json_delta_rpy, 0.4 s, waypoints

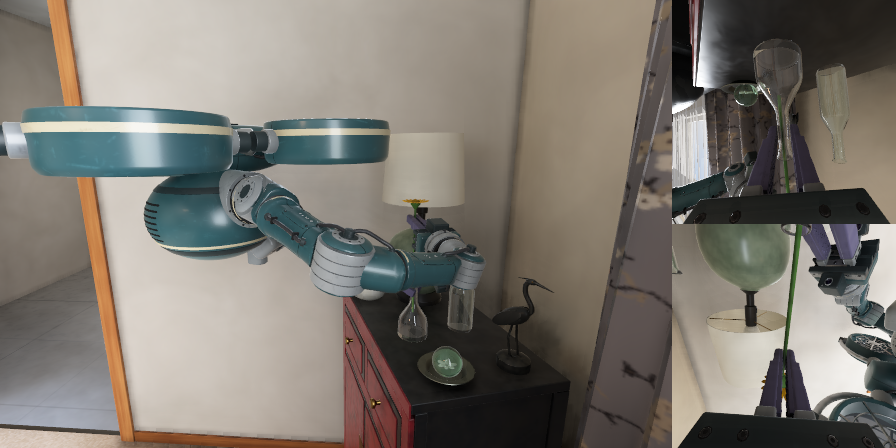R 333 -309 1125, 51 85 16, -86 51 0, 4. L 329 -316 960, 18 -92 -34, 98 20 -1, 17. Camera -306 -797 1292, 63 75 -22, 76 -64 -1

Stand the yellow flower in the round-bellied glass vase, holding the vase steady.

{"right": {"position": {"x": 0.0, "y": -1.4, "z": -46.3}, "rotation": {"roll": -0.3, "pitch": 0.1, "yaw": -0.1}, "grip": 0.06}, "left": {"position": {"x": 0.0, "y": 0.0, "z": 0.1}, "rotation": {"roll": 0.1, "pitch": 0.0, "yaw": 0.0}, "grip": 0.17}}
